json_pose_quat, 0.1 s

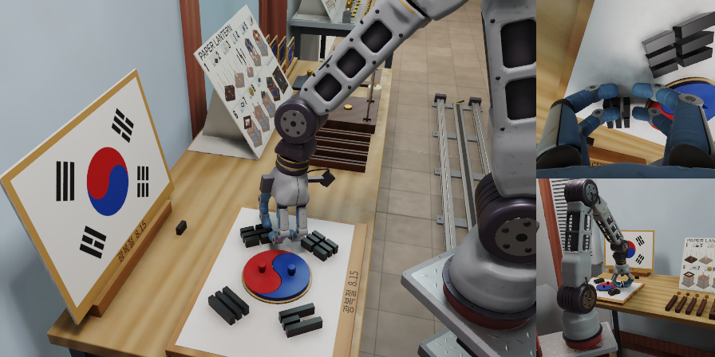R 623 -269 31, 16 -2 -99, 17 99 1, 16, tips 18 -16 131, 18 16 131, -18 16 131, -18 -16 131. Base. Camera 1004 362 666, -41 -72 -57, -87 49 0
{"arm": {"position": [0.623, -0.269, 0.031], "rotation": [0.079, 0.086, 0.993, -0.004], "gripper": 0.016, "thumb": [0.018, -0.016, 0.131], "index": [0.018, 0.016, 0.131], "middle": [-0.018, 0.016, 0.131], "ring": [-0.018, -0.016, 0.131]}, "base": [0.000, 0.000, 0.000]}

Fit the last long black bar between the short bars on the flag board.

{"arm": {"position": [0.623, -0.269, 0.030]}}
